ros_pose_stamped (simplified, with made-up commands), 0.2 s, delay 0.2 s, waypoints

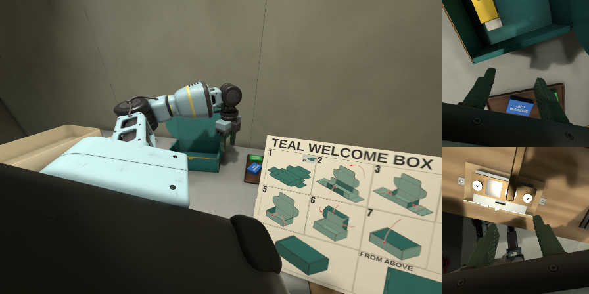R 339 -213 1049, 0 1 -100, 0 -100 -1, 50. L 318 615 908, 0 4 -100, 77 63 3, 56. Base. Head 77 30. Camera 170 89 1214, 19 85 -50, 98 -22 0
right_pose: {position: {x: 0.3387, y: -0.2128, z: 1.0490}, orientation: {x: -1.000, y: 0.000, z: -0.001, w: 0.004}}
right_gripper: {position: 0.0498}
left_pose: {position: {x: 0.3183, y: 0.6147, z: 0.9085}, orientation: {x: -0.427, y: -0.904, z: -0.018, w: 0.007}}
left_gripper: {position: 0.0559}
base: {forward: 0.0000, left: 0.0000, turn_left: 0.000}
head: {pan: 1.351, tilt: 0.521}

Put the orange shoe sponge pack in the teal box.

right_pose: {position: {x: 0.3391, y: -0.2136, z: 1.0488}, orientation: {x: -1.000, y: 0.000, z: -0.005, w: 0.004}}
left_pose: {position: {x: 0.3769, y: 0.5875, z: 0.9050}, orientation: {x: -0.558, y: -0.829, z: -0.030, w: 0.007}}
base: {forward: 0.0001, left: -0.0001, turn_left: 0.000}
head: {pan: 1.348, tilt: 0.521}
